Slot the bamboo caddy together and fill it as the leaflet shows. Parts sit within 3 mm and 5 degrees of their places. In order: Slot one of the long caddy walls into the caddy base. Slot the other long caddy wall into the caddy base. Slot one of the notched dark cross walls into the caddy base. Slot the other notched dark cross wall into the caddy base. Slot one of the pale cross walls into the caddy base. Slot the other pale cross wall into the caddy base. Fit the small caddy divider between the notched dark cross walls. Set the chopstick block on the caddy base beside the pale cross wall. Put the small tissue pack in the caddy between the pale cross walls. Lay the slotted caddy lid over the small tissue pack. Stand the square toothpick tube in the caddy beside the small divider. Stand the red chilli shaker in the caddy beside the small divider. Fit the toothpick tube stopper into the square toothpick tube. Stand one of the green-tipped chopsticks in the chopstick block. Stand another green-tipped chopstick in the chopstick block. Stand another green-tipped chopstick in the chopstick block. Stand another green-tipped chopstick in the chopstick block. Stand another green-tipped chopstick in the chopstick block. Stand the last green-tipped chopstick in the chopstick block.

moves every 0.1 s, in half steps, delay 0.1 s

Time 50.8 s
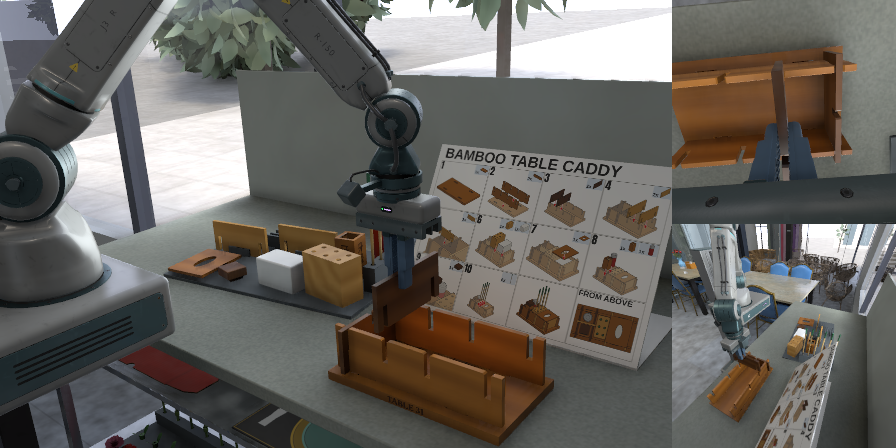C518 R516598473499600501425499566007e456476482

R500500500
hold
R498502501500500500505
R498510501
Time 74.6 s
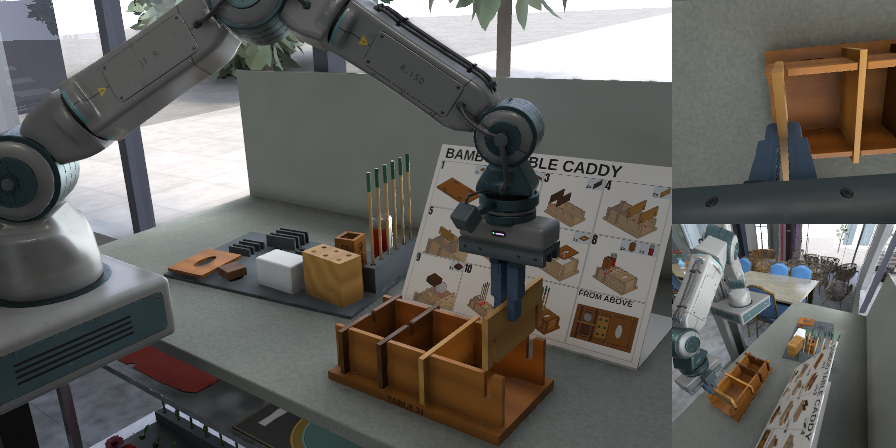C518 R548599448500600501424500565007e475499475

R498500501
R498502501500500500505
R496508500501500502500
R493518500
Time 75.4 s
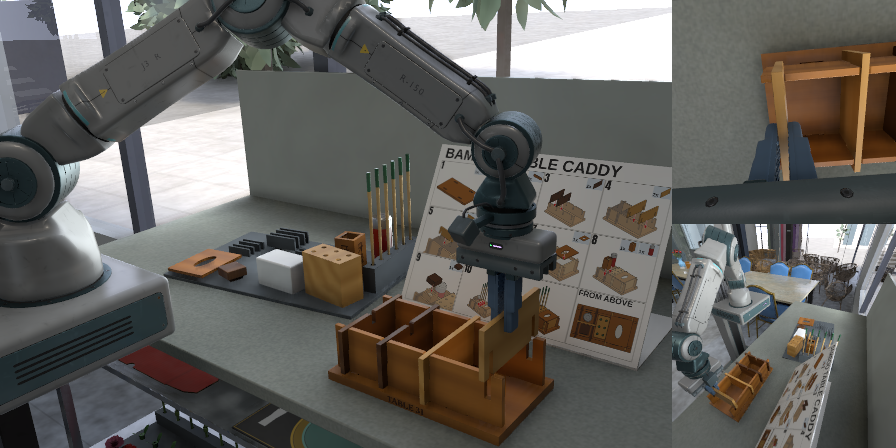C518 R547603448500600501424499565007e476500475

R500534500
R500526500
R498524501
R498526501
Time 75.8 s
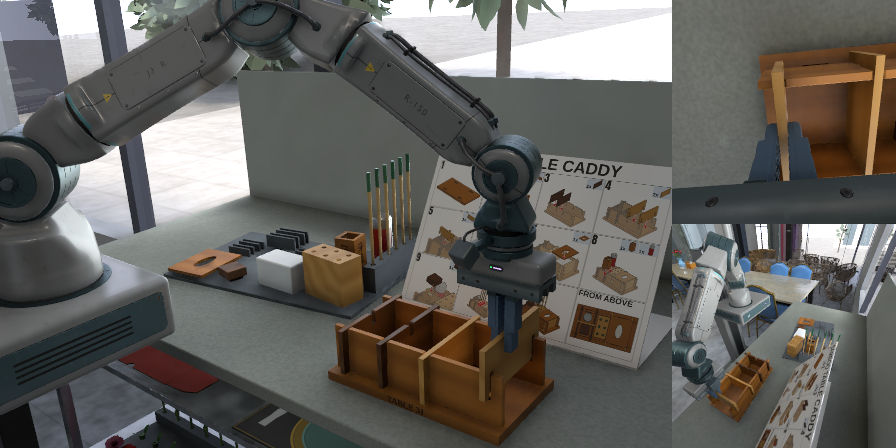C518 R547610448500600501424499565007e478504474

R498534501
R498538501
R498532501
R498522501
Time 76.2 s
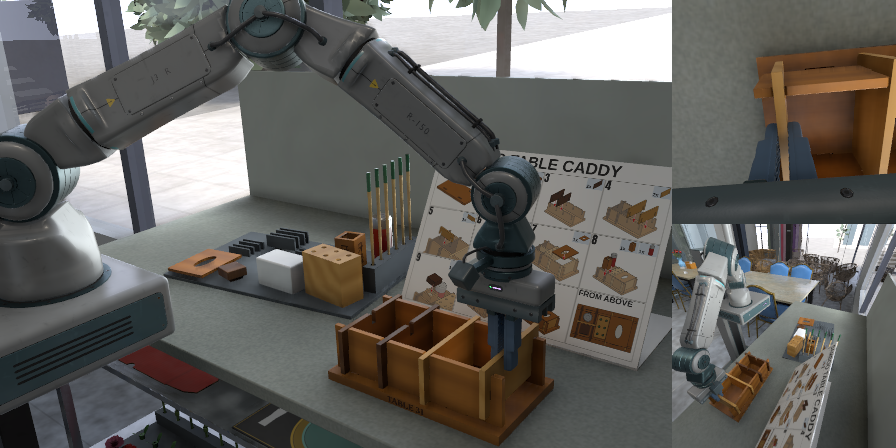C518 R547617447500600501424499565007e480508474

R498512501
hold
hold
R498504501501500502511
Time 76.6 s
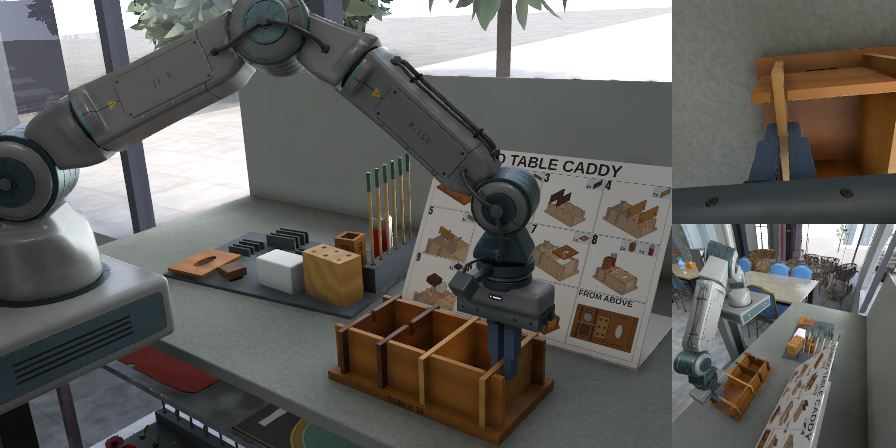C518 R547619447500600501424499565007e481509474

R498502501
R500498500
hold
hold
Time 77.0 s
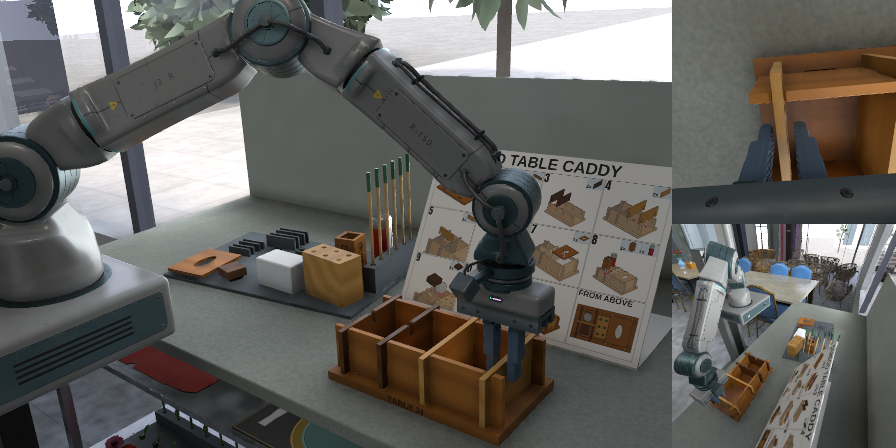C518 R547620448499600501424498565018e481509473

hold
hold
hold
R500480500
R499460503
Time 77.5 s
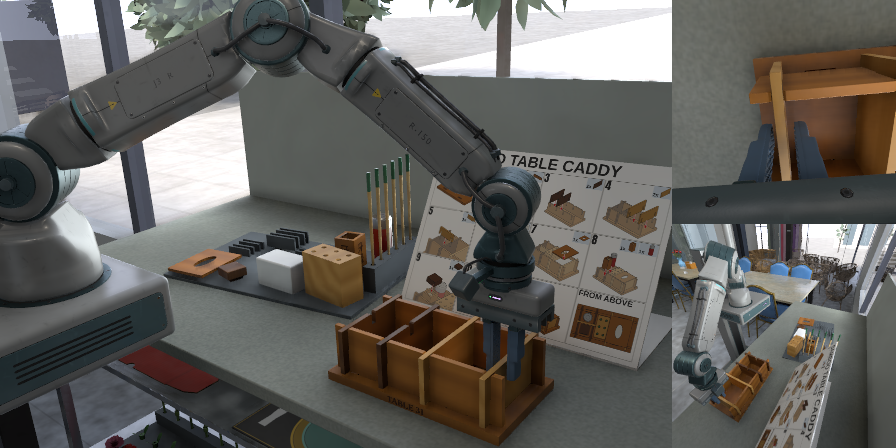C518 R547619448499600501424498565018e481509473

R488446514500506500500
R471450534498512501500e473452537
R452466557498520501500e468448555
R437486578500526500500e462448560
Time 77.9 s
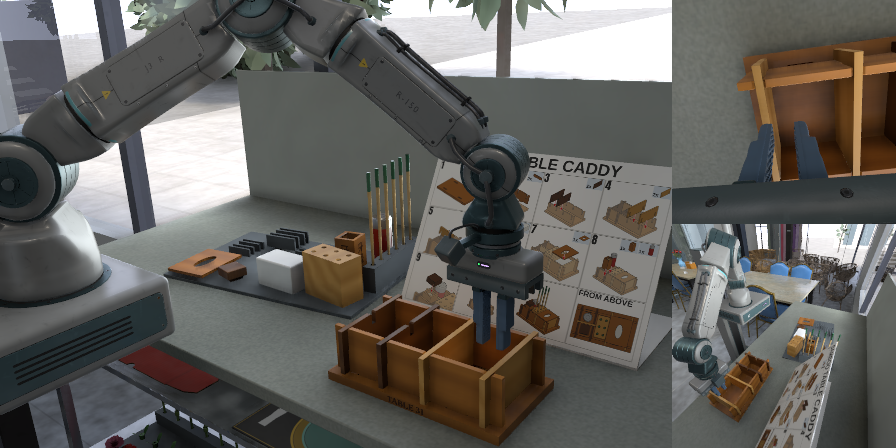C518 R543609452499600501428499570018e477501477

R430496585500528500500e458452563
R429498583500530500500
R430498585500530500500
R430496585500530500500
